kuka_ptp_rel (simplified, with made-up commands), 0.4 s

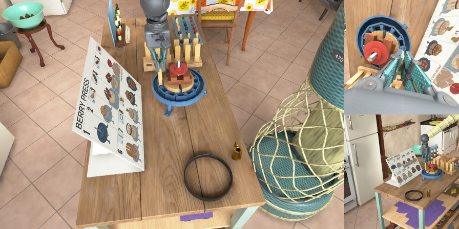R joints 132 38 36 104 -61 -62 -35, 739 -251 191, -1 0 -100, 98 -21 -1, 8. Torso joints 645. Base. Camera 908 414 726, -19 -61 -77, -95 32 -1

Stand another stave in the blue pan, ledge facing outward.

PTP_REL {A1 -0.49, A2 -0.19, A3 -0.35, A4 0.23, A5 -0.38, A6 0.85, A7 0.32}
GRIP(0.0)
